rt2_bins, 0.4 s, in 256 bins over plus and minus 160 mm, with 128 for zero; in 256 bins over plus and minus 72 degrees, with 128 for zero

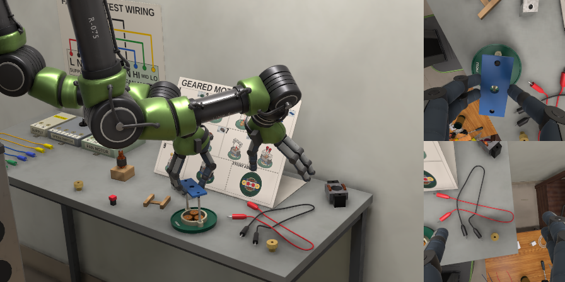R 494 -312 183, 33 -7 -94, 19 -97 14, 126, tips 0 -75 146, 12 74 147, -12 74 147. L 398 -110 106, -4 2 -100, 96 -27 -4, 34, tips 0 26 145, 12 -25 147, -12 -25 146. Base. Camera -538 -1267 855, 60 69 -39, 74 -67 -4

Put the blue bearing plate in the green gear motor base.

0 128 128 128 128 128 128 0 128 128 128 128 128 128 128 128 128 128 128 123 128 128 128 217 128 128 128 128 128 128 128 128 128 128 128 128
